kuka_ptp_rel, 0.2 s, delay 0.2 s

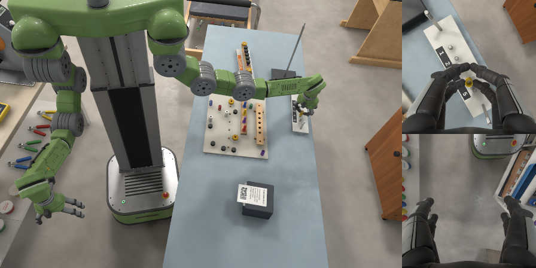R joints 11 -30 72 72 119 149 18, 422 -263 62, 0 0 -100, 0 100 0, 126, tips 18 -74 147, 18 74 147, -18 74 147, -18 -74 147. L joints 86 46 16 34 136 97 -74, 68 855 61, -22 26 -94, 76 65 0, 0, tips 18 8 146, 18 -5 146, -18 -14 146, -18 14 146. Torso joints 689. Base. Camera 885 128 1143, -56 14 -82, 18 98 5

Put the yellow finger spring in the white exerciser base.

L: PTP_REL {A1 0.00, A2 0.00, A3 -0.09, A4 -0.02, A5 0.06, A6 -0.14, A7 0.08}
L: GRIP(0.6)
